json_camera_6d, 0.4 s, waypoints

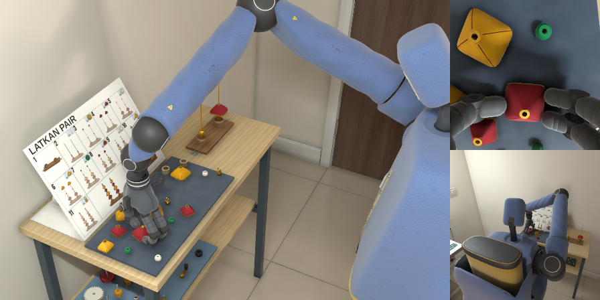R -224 228 1637, -1 80 60, 70 43 -57, 43, tips 0 -34 159, 15 32 160, -15 32 160. Base. Camera 1945, 1 -80 -60
{"arm": {"position": [-0.224, 0.228, 1.637], "rotation": [0.718, -0.409, 0.563, 0.696, 0.434, -0.573], "gripper": 0.043, "thumb": [0.000, -0.034, 0.159], "index": [0.015, 0.032, 0.160], "middle": [-0.015, 0.032, 0.160]}, "base": [0.000, 0.000, 0.000]}

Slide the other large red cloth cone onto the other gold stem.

{"arm": {"position": [-0.223, 0.226, 1.636], "rotation": [0.724, -0.406, 0.557, 0.689, 0.439, -0.577], "gripper": 0.027, "thumb": [0.000, -0.029, 0.157], "index": [0.015, 0.029, 0.160], "middle": [-0.015, 0.029, 0.160]}, "base": [0.000, 0.000, 0.000]}
